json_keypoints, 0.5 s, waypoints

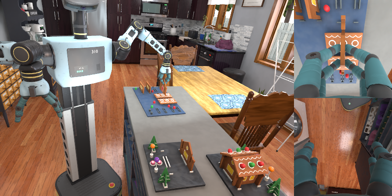R 331 -289 291, 0 0 -100, 36 93 0, 112, tips 19 -66 131, 19 66 131, -19 66 131, -19 -66 131. L 71 659 143, -2 1 -100, 45 90 0, 2, tips 19 9 130, 19 -10 130, -19 -9 131, -19 9 131. Base. Camera 989 -397 653, -65 62 -43, 66 74 8
{"right": {"points": [331.1, -288.8, 410.5, 307.3, -350.7, 290.8, 354.2, -227.7, 290.3], "thumb": [18.6, -65.9, 131.1], "index": [18.6, 65.8, 131.2], "middle": [-18.6, 65.8, 131.2], "ring": [-18.6, -65.8, 131.2]}, "left": {"points": [73.3, 657.8, 263.2, 76.0, 668.9, 143.2, 66.1, 649.0, 143.2], "thumb": [18.6, 8.8, 129.9], "index": [18.6, -9.6, 130.3], "middle": [-18.6, -9.5, 130.7], "ring": [-18.6, 8.8, 130.6]}, "base": [0.0, 0.0, 0.000]}

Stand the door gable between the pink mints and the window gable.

{"right": {"points": [331.3, -289.6, 410.3, 307.6, -351.1, 290.4, 354.5, -228.1, 290.2], "index": [18.6, 65.7, 131.2], "middle": [-18.6, 65.7, 131.2], "ring": [-18.6, -65.7, 131.2]}, "left": {"points": [227.7, 506.7, 259.4, 229.8, 516.4, 139.4, 220.3, 498.2, 139.5], "thumb": [18.6, -3.9, 124.0], "index": [18.6, 11.1, 119.2], "middle": [-18.6, 12.3, 119.0], "ring": [-18.6, -12.9, 119.0]}, "base": [-0.1, 0.0, 0.000]}
